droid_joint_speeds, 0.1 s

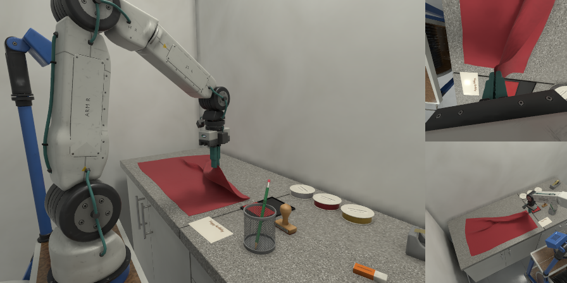R joints -15 2 122 1 56 -95, 654 87 147, -1 1 -100, 94 35 -1, 2. Camera 222 -655 402, 49 85 -20, 86 -50 -3

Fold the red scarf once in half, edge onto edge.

[-0.07, -0.16, 0.55, -0.06, -0.41, -0.56, 1.00]
